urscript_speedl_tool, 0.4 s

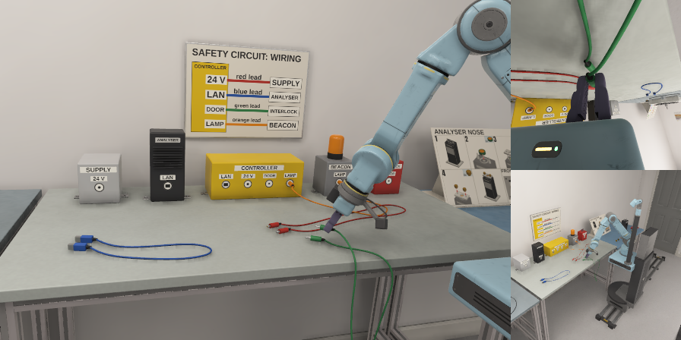R 197 360 887, -41 90 15, -36 -1 -93, 11. Base. Camera 1230, 1 25 97, 100 -6 0

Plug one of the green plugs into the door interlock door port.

speedl(in_tool([0.043, -0.204, -0.077, 0.16, 0.01, 0.33]), a=5)
rq_move(254)
set_base([0.000, 0.000, 0.000])
